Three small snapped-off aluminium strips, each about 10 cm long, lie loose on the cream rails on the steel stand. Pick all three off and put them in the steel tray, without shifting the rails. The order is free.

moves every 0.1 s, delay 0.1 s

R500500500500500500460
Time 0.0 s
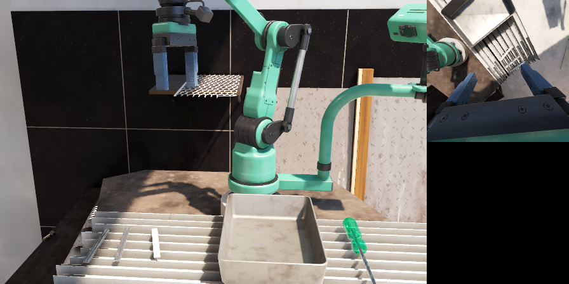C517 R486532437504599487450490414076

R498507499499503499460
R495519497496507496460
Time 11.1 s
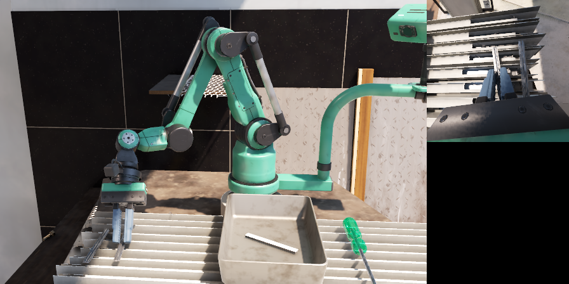C517 R460598425501578438400500497008

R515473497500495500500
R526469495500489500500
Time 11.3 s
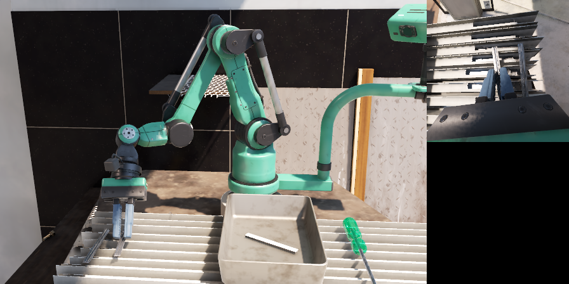C517 R462593424502578438400500496009

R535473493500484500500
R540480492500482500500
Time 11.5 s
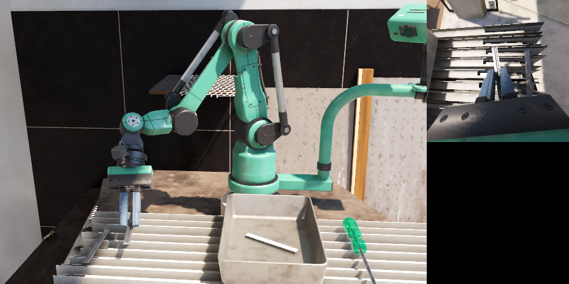C517 R468587423508578438401500487009

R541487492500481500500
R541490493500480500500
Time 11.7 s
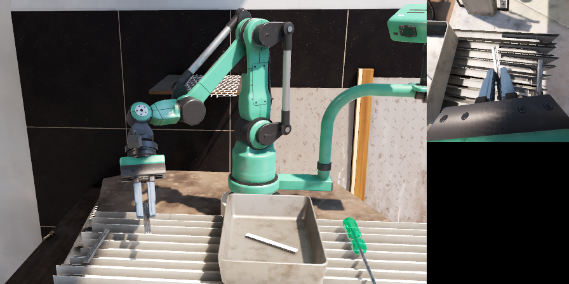C517 R477583421516579440404499474010

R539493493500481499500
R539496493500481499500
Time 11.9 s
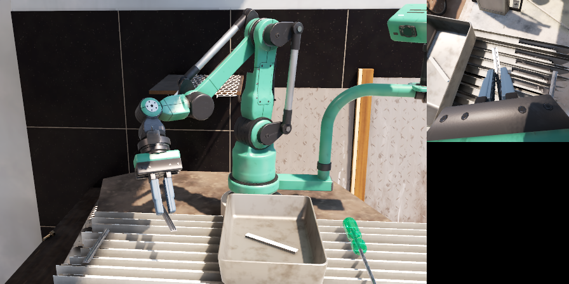C517 R485581420524579443408499460004

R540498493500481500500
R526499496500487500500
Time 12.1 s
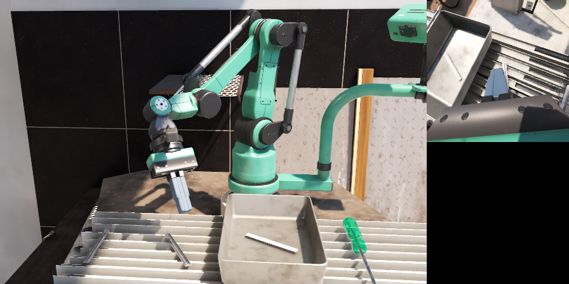C517 R493581418532579447415500448000

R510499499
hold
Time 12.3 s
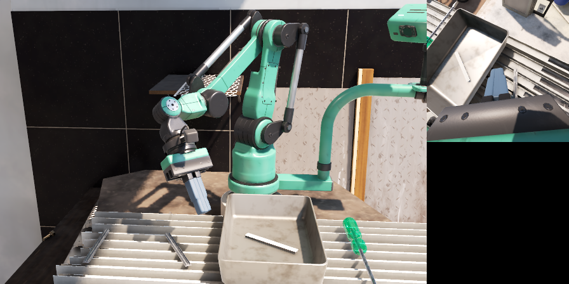C517 R498580418536579450419500441000

hold
R491503507500503500522
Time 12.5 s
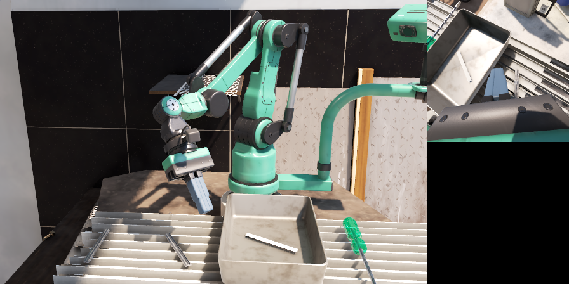C517 R498580418536579450419500441000

R481507513500506500500
R474511517501509501500
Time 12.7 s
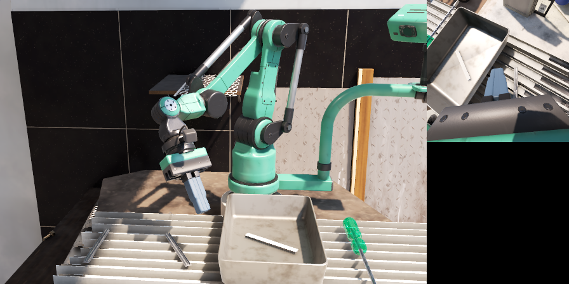C517 R494582421534579449417500445002

R472515517501510501500
R476520512501510500500
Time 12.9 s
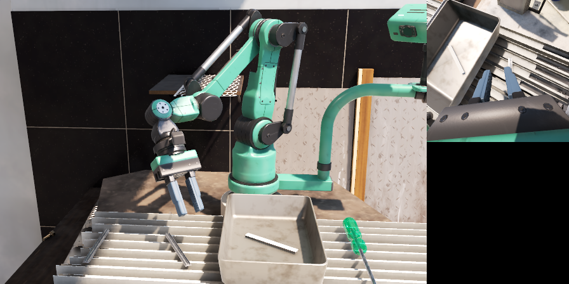C517 R488585424530579447413500451022

R483523505501509500500
R491523498
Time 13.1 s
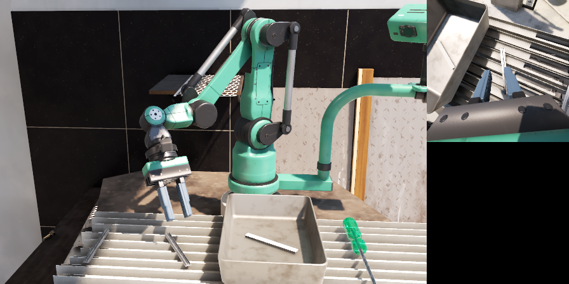C517 R485589425527579445410500457022

R497520493
R501517491
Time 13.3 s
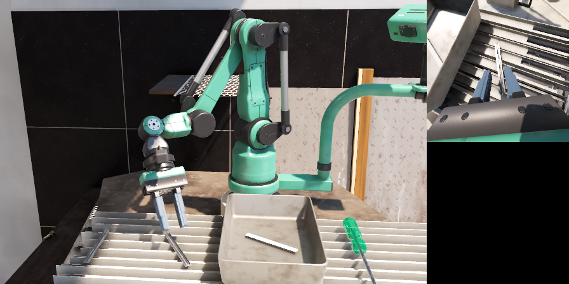C517 R484594424526580445409500458022

R503513492
R503509494
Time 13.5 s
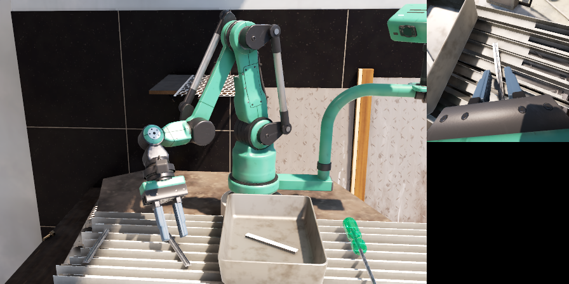C517 R484597422526580445409500458022

R502507495
hold
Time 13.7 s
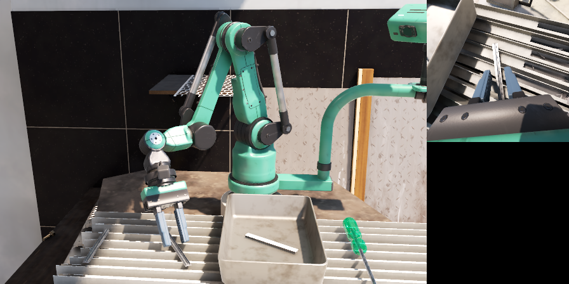C517 R485598421526580445409500458022

hold
hold
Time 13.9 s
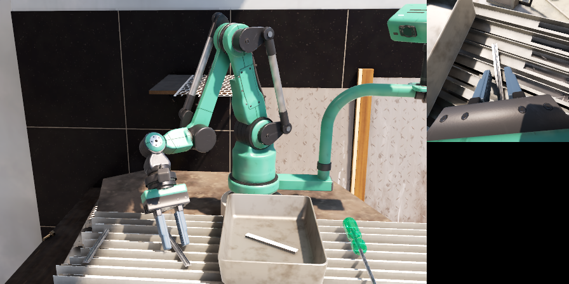C517 R485598421526580445409500458022

R501500500500500500478
hold
R500500500
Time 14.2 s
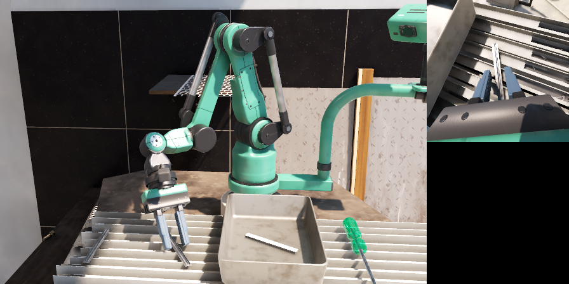C517 R485598421526580445409500458022

hold
hold
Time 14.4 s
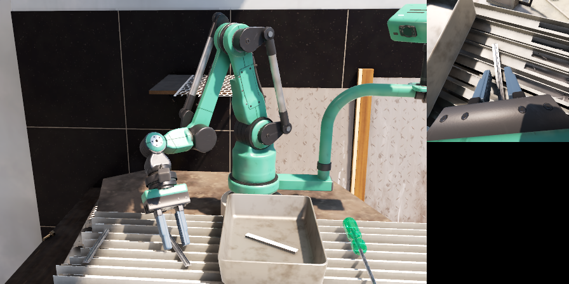C517 R485598421526580445409500458009

hold
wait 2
R501491500
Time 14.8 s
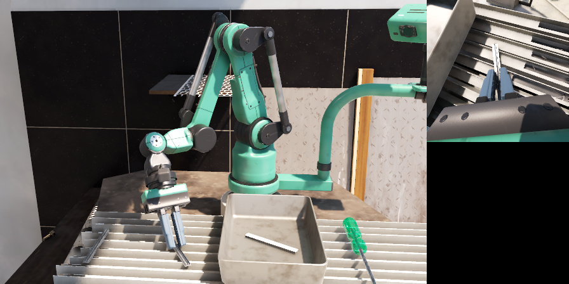C517 R485598421526580445409500458008

R503481499
R512471498500495500500
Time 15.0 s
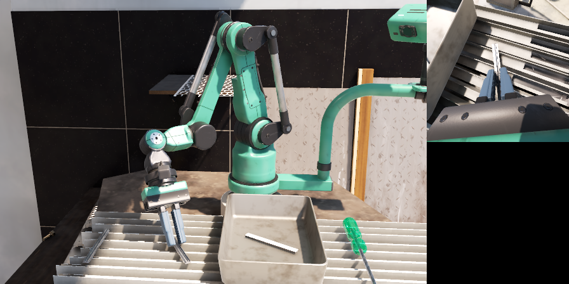C517 R485595421526580445409500458008

R522466496500490500500
R534469493500485500500
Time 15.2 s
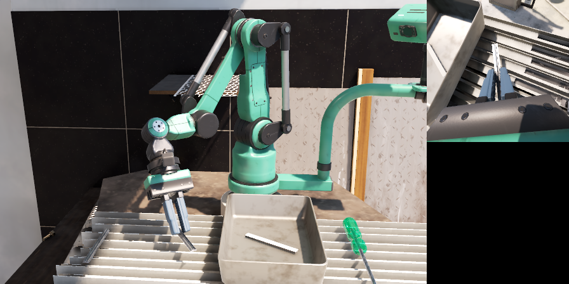C517 R490588420529580447412500452008

R544475491500482500500
R549485490499481500500
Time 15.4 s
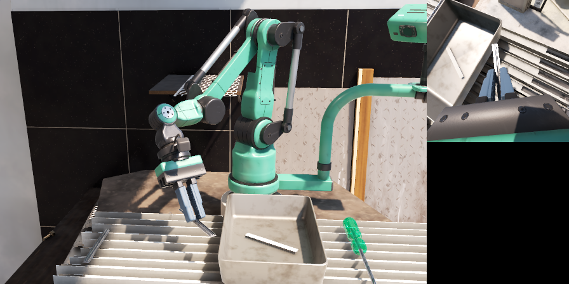C517 R498582418535580452419500441008

R552492490499481499500
R553500489500482499500
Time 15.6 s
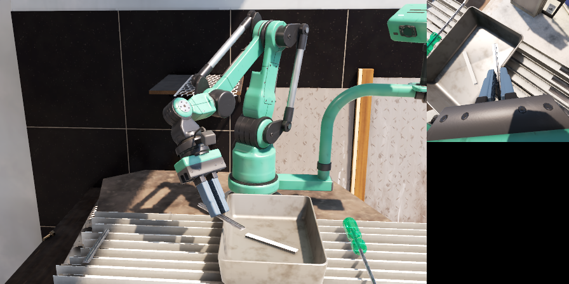C517 R509580416542580457428500431008

R550508490500483500500
R539519492500488500500
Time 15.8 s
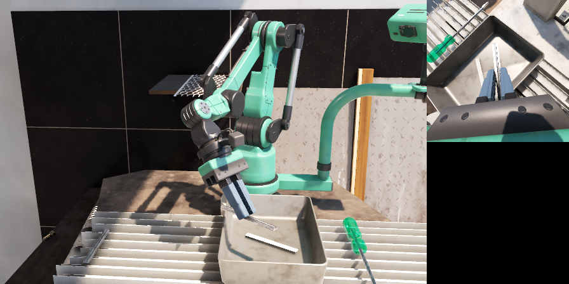C517 R520582414546580462437500422008

R527527494500493499500
R514529497
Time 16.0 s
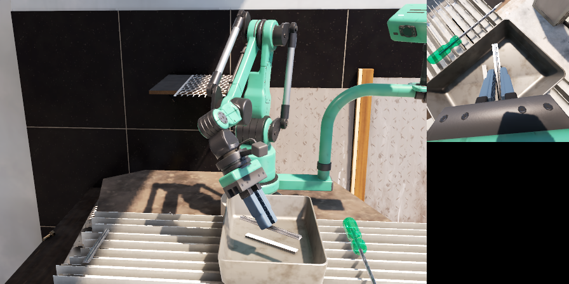C517 R526587413549580465442500419008

R505526499
R501520500
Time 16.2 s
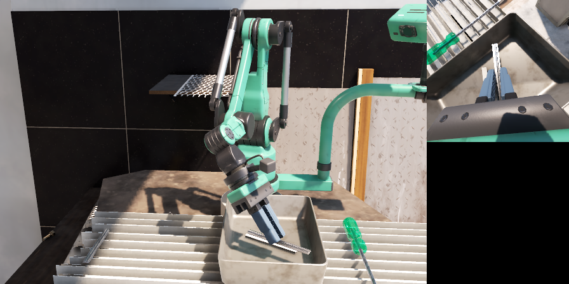C517 R527593413549580465442500418008

R500514500500500500514
hold
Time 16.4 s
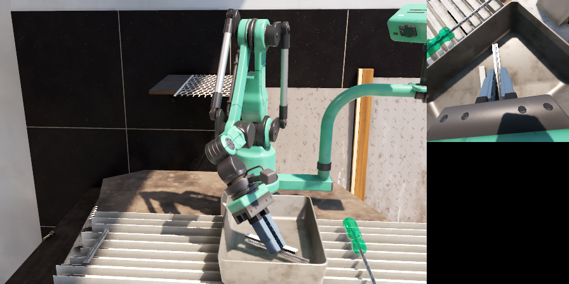C517 R527596413549580465442500418008

R500502500
hold
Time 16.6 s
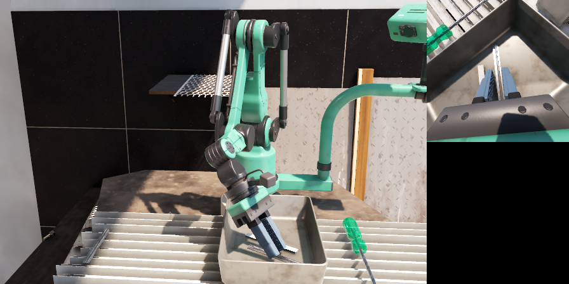C517 R527596413549580465442500418022

hold
hold
R498488500
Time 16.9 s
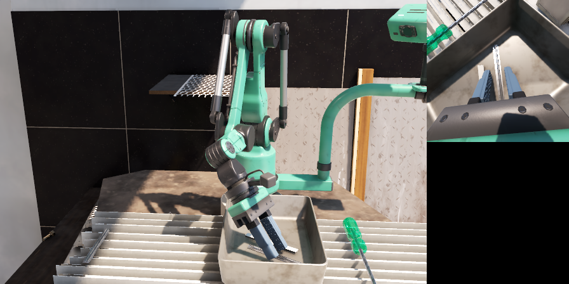C517 R527597413549580465442500418022

R495476500
R486468503500502500500
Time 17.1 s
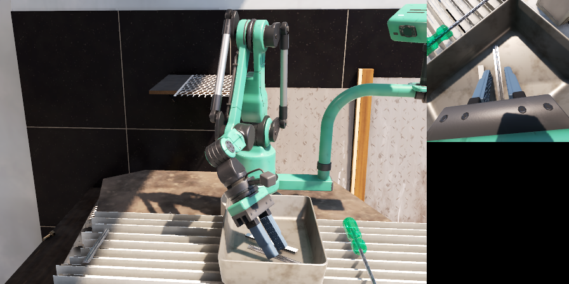C517 R527593413549580465442500418022

R474465506500506500509
R462472508499511500500
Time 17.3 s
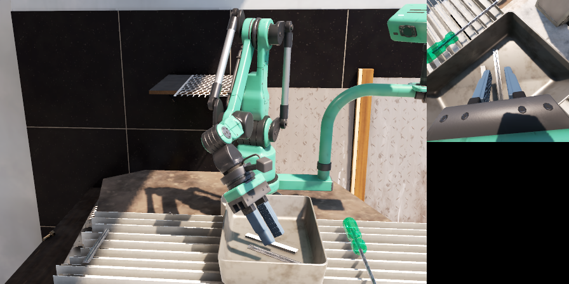C517 R523586413549580464441500420022

R454481508499516500500
R454490508499518500500
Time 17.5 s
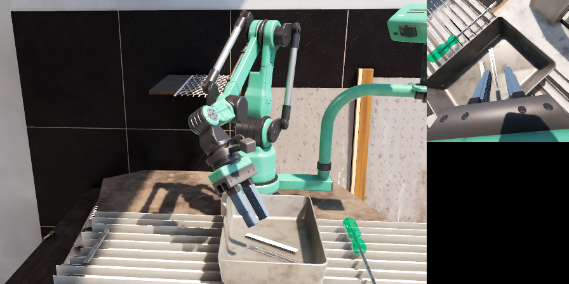C517 R515581415545579459434500425031

R455494508500520500500
R458498507500519500500
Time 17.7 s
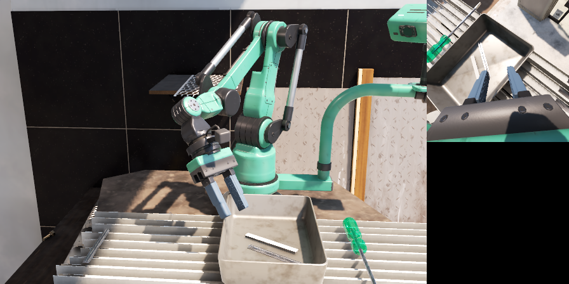C517 R505579417539579453424500435031

R458500506499519500500
R459501507499519500500
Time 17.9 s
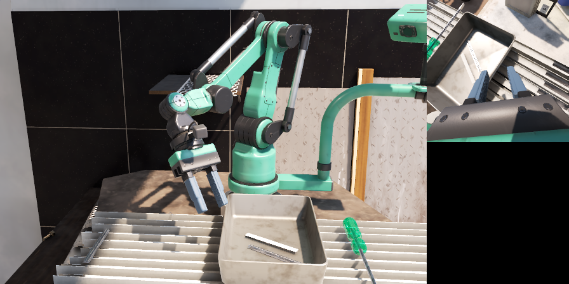C517 R496579418533579448416500446031

R460502507500519500500
R460503507500519500500
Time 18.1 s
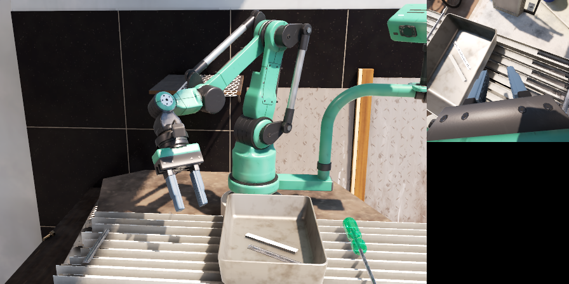C517 R488579420526578444409500458031

R458505508499520500500
R458507508499519500500
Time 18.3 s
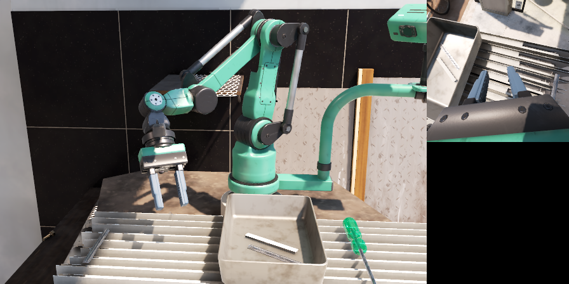C517 R480580421518578440404500471031

R456508508500519500500
R454510509500519500500
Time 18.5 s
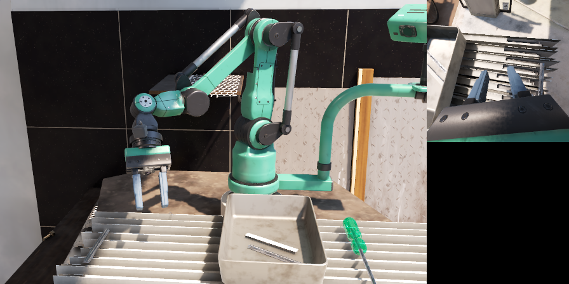C517 R470581423509578438401500485031

R454512510500517500500
R460513509500511500500
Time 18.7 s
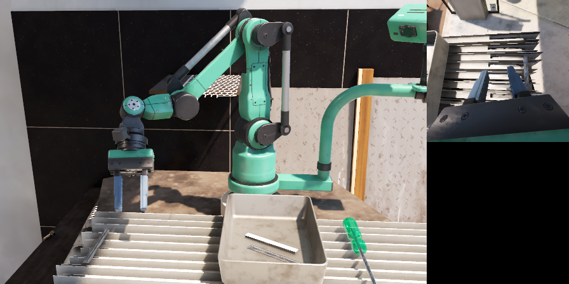C517 R461583425501578437400500498031

R469512507500506500500
R483507504
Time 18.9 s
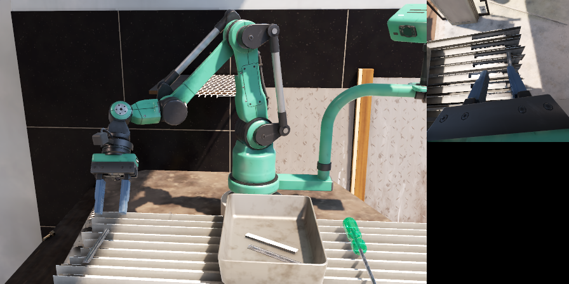C517 R453586427497578437400500505031

hold
hold
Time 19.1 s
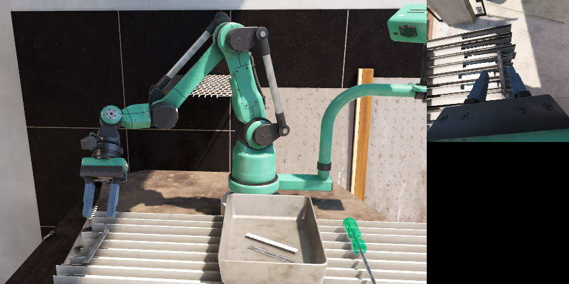C517 R450587427496578437400500506031

hold
R500500500
R500501499
R499508497500501500500
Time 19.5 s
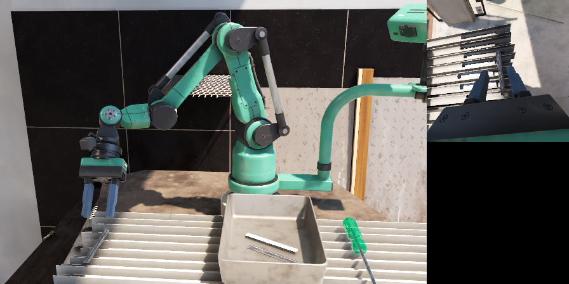C517 R450587427496578437400500506031

R498515495
R498518494500501500500
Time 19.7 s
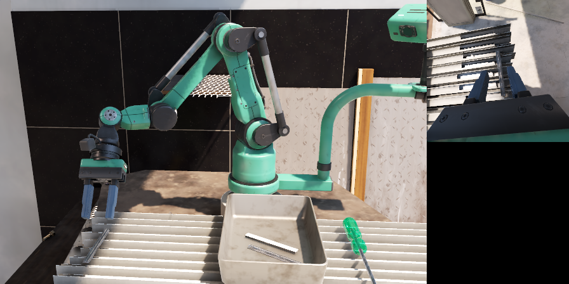C517 R450589427496578437400500507031

R499518494
R499515495
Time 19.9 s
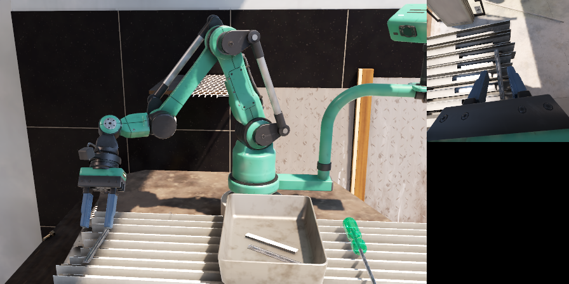C517 R449593425495578437400500508031

R499512495
R500509496
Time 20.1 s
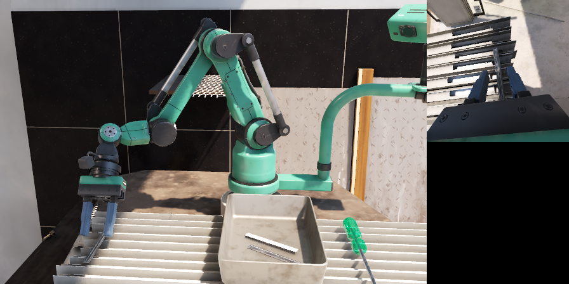C517 R449596424495578437400500508031

R500506498
R500503499
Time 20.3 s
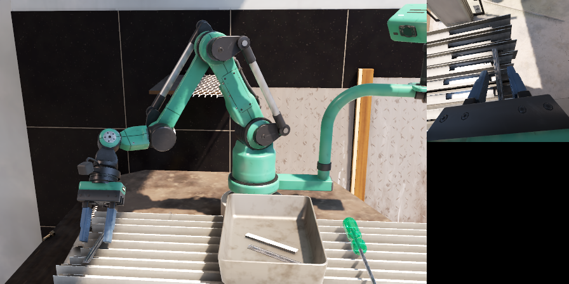C517 R449598423495578437400500508031

hold
hold
